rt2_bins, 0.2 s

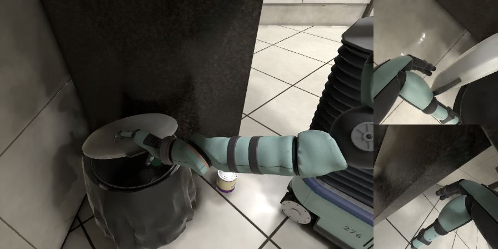R 497 57 749, 0 0 -100, 100 0 0, 81, tips 13 -10 103, 18 89 104, 3 90 105. L 543 572 436, 59 22 -78, -73 -26 -63, 81, tips 12 11 103, 18 -89 104, 3 -89 106. Camera 156 772 884, 52 -54 -66, -73 -68 -2

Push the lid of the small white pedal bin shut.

0 128 128 128 128 128 128 0 128 128 128 128 128 128 128 128 128 119 131 103 128 124 137 0 128 128 128 128 128 128 128 128 128
